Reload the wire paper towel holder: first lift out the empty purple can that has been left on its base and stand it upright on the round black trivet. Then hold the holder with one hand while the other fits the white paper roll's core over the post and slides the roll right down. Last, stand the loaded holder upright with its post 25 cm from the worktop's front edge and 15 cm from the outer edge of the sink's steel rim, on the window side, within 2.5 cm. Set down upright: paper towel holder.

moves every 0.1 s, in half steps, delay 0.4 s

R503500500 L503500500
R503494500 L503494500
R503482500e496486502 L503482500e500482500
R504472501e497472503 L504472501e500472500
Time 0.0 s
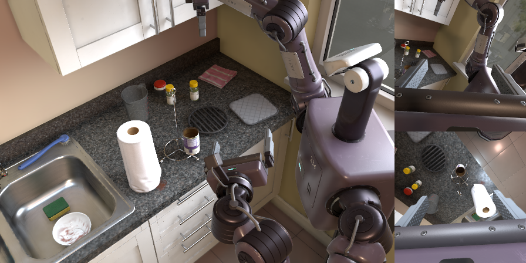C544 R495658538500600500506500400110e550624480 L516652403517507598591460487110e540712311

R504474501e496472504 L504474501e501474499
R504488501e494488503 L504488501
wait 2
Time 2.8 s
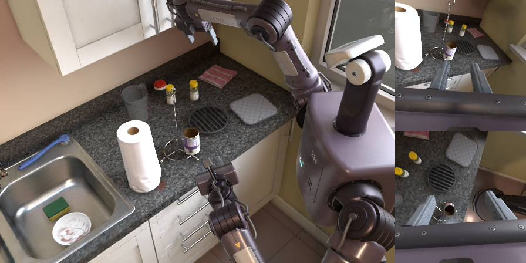C544 R497687558531591528587484454086e541623480 L499725452486534593595478523036e540731326

R502576510505464510500e475516480 L480584550492490506500
R502570504503464508500e470520477 L480584550490490505500
R500566500503464508500e470520483 L482584549492490506500
R498562496504464507500e477514492 L482584549492490506500
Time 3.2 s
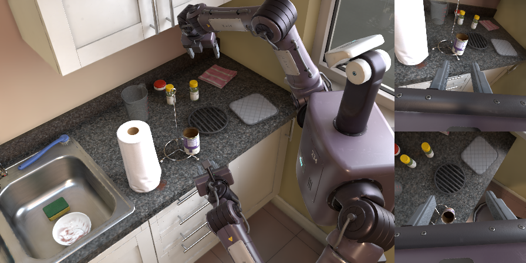C544 R497705563518591538597489479086e543622478 L495745464478540589594484531036e540739335

R498558490504464507500 L482582549492490506500
R497556486504462507500 L482582549492490506500
R495554485503464506500 L483580547492490506500
R495550482503464506500 L483572544493490507500
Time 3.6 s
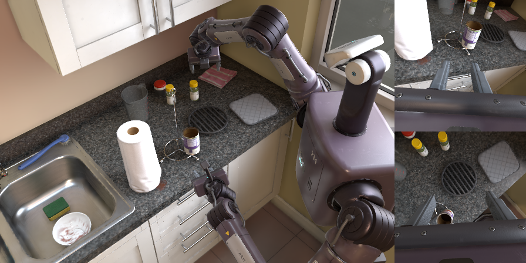C544 R497723564500590544599495510086e537626474 L489766477469546583592491539036e540746349

R494548478503464506500 L485556533496492504500
R493544472503464506500 L489536520497494503500
R492540468503464506500 L495516509
R492538465504464504500e485510519
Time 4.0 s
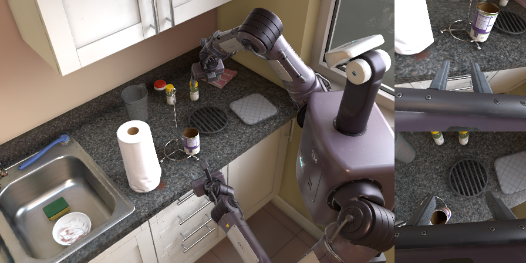C544 R495736561483589543593499538086e533628475 L485784488461549578589498546036e540749362

R493538463504464504500
R492536462503464506500
R490536464502464504500
R490536464503464503500
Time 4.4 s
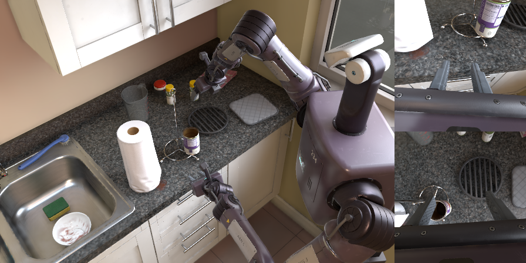C544 R493744556470587540581501559086e531630477 L484790491459550576588500548036e540750366

R490534461504462504500
R492534459503464506500
R493534461502466504500
R493530463503466503500e481524532
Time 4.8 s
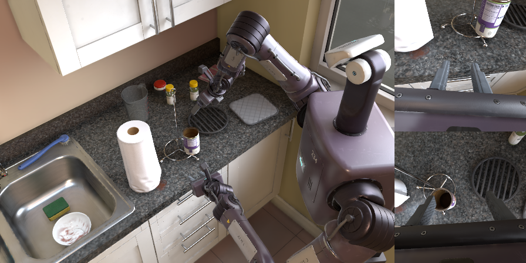C544 R491753548458585531561501579086e527633481 L484790491459550576588500548036e540750366

R493522472503474503500e487518526
R497516480503482503500
R501506487
R503500494
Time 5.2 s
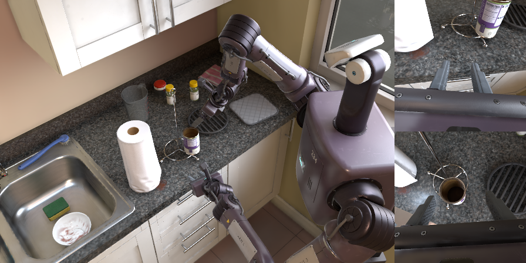C544 R488761540448583520537501593086e523637486 L484790491459550576588500548036e540749366

hold
hold
hold
hold
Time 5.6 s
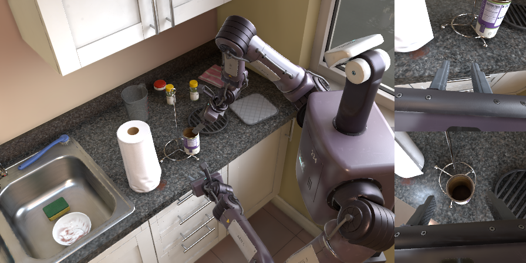C544 R487764536445582516527499596086e520640490 L484790491459550576588500548036e540749366

R504498498
R506498497 L503496497
hold
L503498497
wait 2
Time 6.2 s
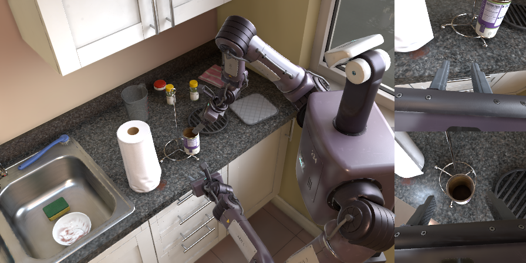C544 R487764537445582516527500596086e520640490 L484790491459550576588500548036e540749366

R492518503
R480542506
R473560508
R471566508e462566520
R476562508e459572500
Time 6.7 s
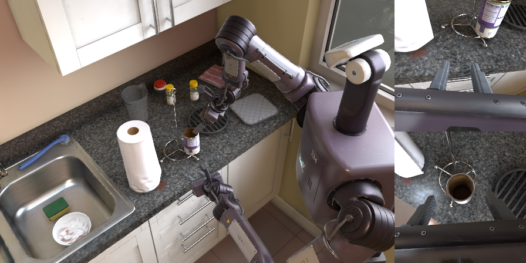C544 R487766537445582516527500596086e519642491 L484789491458550576588500548036e540749366

R486552503e463570484
R490542499e471562481
R493532499e477554478
R497518500500498500500e485534486
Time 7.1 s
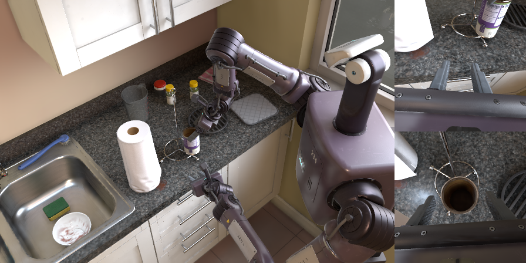C544 R481779539445582516527500596086e513651494 L484790491459550576588500548036e540750366

Re496512499
hold
R504496498500500500497
R503496497
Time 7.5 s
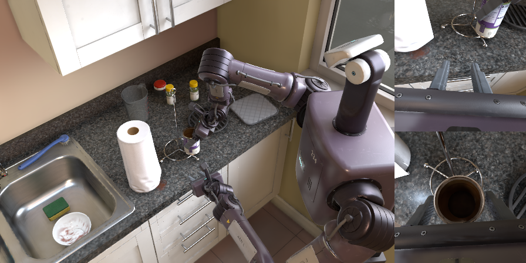C544 R478788539445582515527500596086e507664490 L484789491458550576588500548036e540750366

R501496496500500500496
hold
hold
R503498500500500500497
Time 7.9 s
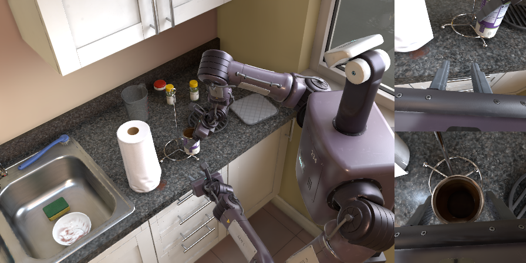C544 R478788540445582515526500597086e506666490 L484790491459550576588500548036e540750366

hold
R504498498500500500497
R503498497
R501498499501500501497
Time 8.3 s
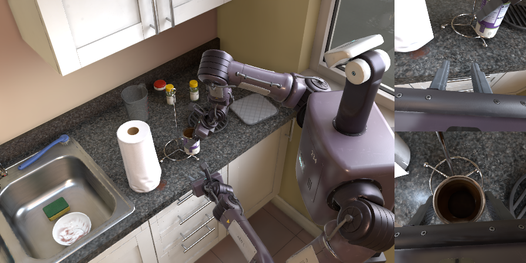C544 R478788539445582515526500597079e506665490 L484790491459550576588500548036e540750366

hold
R503498497500500500497
hold
R503498497500500500497
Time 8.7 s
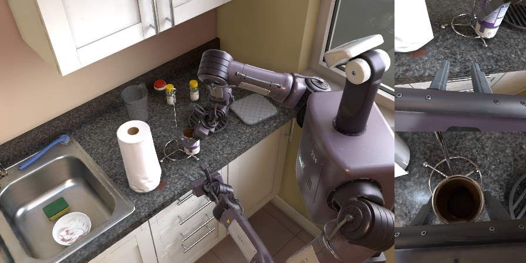C544 R478788540445582515526500597073e506666490 L484790491459550576588500548036e540750366

hold
R501498499500500500497
hold
R503496500500500500497
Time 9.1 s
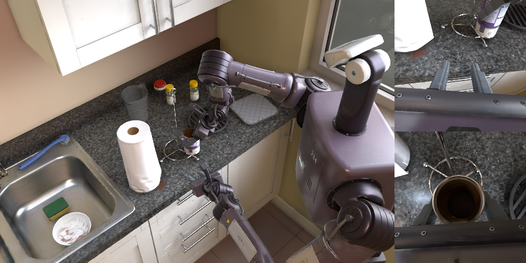C544 R478788539445582515526500597067e506666490 L484790491459550576588500548036e540750366

hold
R503498497
R503498497501500501496
R503498497501500501509
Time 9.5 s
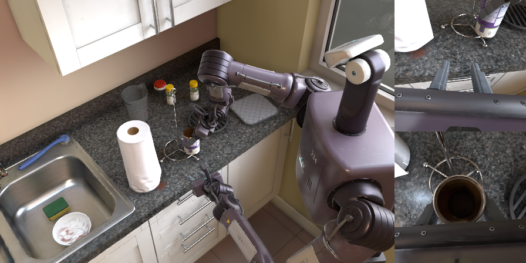C544 R478788539445582515526500597064e506666490 L484790491459550576588500548036e540750366

hold
hold
hold
hold
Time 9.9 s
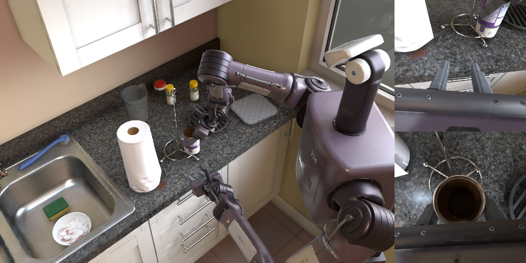C544 R478788539445582515526500597064e506666490 L484790491459550576588500548036e540750366

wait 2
R506476500e499496480
R510456501e500490465
R515444514500502500500e507478481
R524446533500506500500e509478508
R530468561499508501500
R534492584499510501500
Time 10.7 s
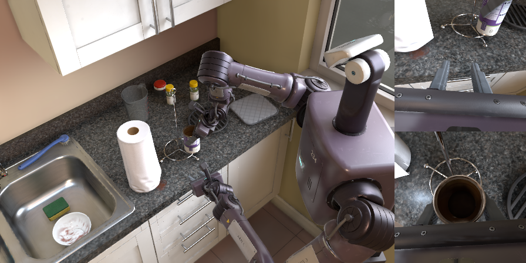C544 R479785540445582515526500597064e506665488 L484790491459550576588500548036e540750366

R534506592500512500500
R532508591500512500500
R534506587500512500500
R537504587503512500500e516522567
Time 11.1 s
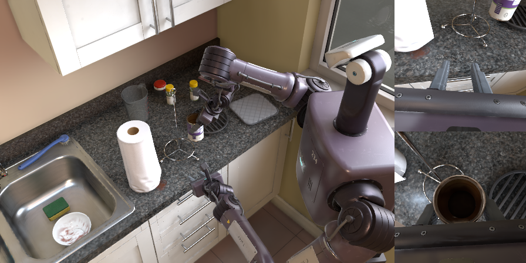C544 R484777550445582518531500595064e508661489 L484789491458550576588500548036e540749366

R535506585503510500500e519524567
R532510580500510500500
R525524562500508500500
R515538536501506501500
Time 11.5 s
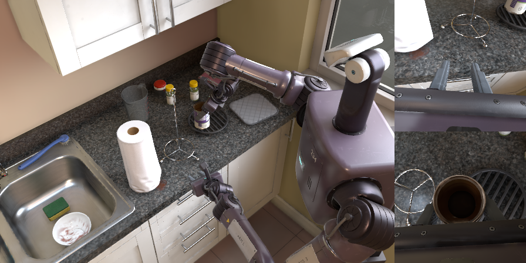C544 R492779573448582523540500592064e510668508 L484790491459550576588500548036e540750366

R508538515
R504528501500500500522
R504514496
hold
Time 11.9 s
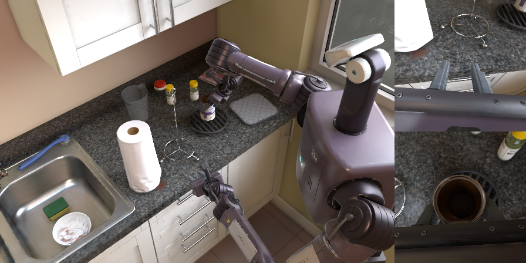C544 R496784586449582526545500589064e513673517 L484790491459550576588500548036e540749366

hold
hold
hold
hold
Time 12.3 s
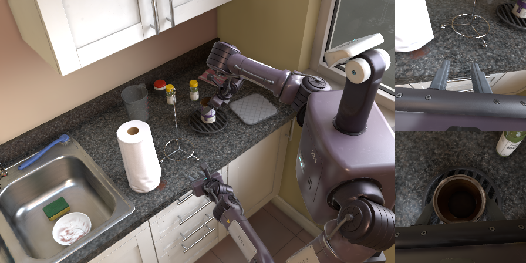C544 R497789587449582526546500589073e514678520 L484789491459550576588500548036e540749366

hold
hold
hold
R500496497
hold
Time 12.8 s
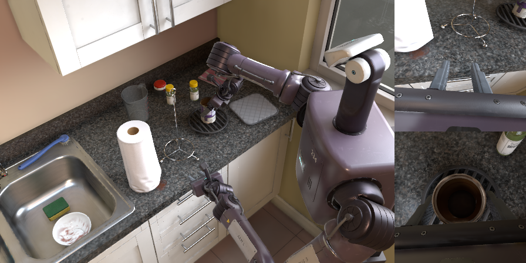C544 R497789588449582526546500589086e514678520 L484790491459550576588500548036e540749366

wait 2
R513476493
R524450487
R529426481500498500500
R530412474501492499460
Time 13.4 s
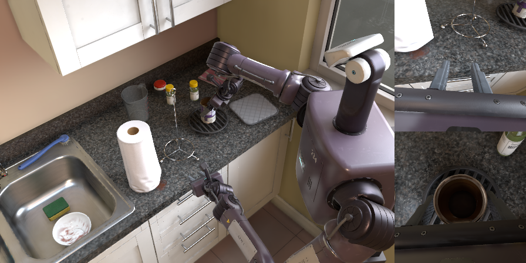C544 R497789587449582526546500589086e514678520 L484790491459550576588500548036e540749366

R519406468500482497460
R506406464500472497460e505456477
R495414465501466496500e511452483
R489422465500464494460e521442487
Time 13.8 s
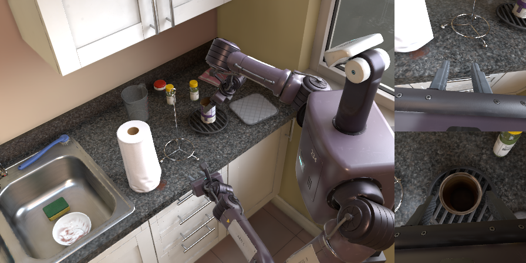C544 R500780585449582526545500589086e513672517 L484790491459550576588500548036e540749366

R486428465500464494500e532434492
R485430464500464494500e536432490
R483432462500464494500e538436489
R479438461500464494500e539442487
